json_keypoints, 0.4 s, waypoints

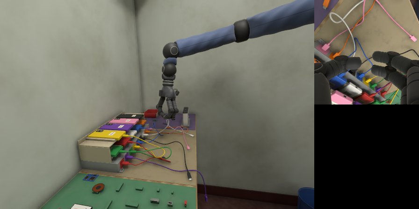R 873 -229 926, 6 16 -99, -89 46 2, 19, tips 0 -21 158, 15 20 160, -15 20 160. Base. Camera 495 499 1200, 49 -84 -23, -87 -49 -5
{"arm": {"points": [865.6, -248.1, 1044.0, 890.0, -237.6, 925.4, 855.6, -219.8, 926.2], "thumb": [0.0, -21.2, 158.4], "index": [15.2, 19.8, 160.3], "middle": [-15.2, 20.1, 160.0]}, "base": [0.0, 0.0, 0.000]}

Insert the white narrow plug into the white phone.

{"arm": {"points": [825.8, -278.5, 1025.1, 840.2, -257.4, 906.3, 801.9, -262.2, 907.1], "index": [15.2, 20.3, 159.9], "middle": [-15.2, 19.9, 160.0]}}
